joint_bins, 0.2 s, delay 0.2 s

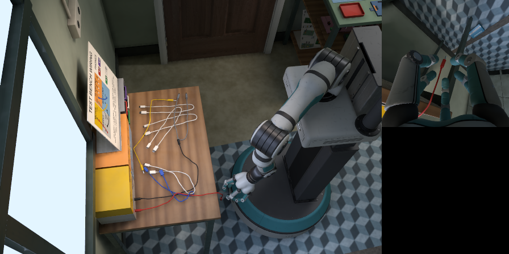R joints -43 87 112 23 -50 -60, 386 201 688, 54 9 -84, 7 99 15, 47, tips 0 -36 146, 29 -9 147, 17 24 147, -17 24 147, -28 -9 147. Torso joints 849. Base. Camera 628 781 2360, -5 -49 -87, -99 11 0

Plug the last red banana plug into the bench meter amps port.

128 128 128 128 128 127 64 128 129 129 132 126 130 131 131 130 125 132 130 124 126 130 128 128 128 128
